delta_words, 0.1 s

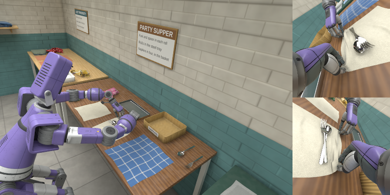R -63 921 1196, 10 99 7, -31 -3 95, 13, tips 14 31 125, 21 57 126, 4 59 125, -13 58 122. L -182 921 1350, 10 99 8, -84 4 53, 13, tips 14 -31 125, 21 -59 126, 4 -59 126, -12 -59 122. Base. Camera 937, 3 46 89, 100 -7 0

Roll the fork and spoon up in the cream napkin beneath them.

R left 1 down 3 away 3 tipaway 0 close 10t501505500i500493500m500495500r500494500 L right 3 down 3 near 3 tipaway 0 close 11t501493500i500505500m500506500r500505500 B500500500
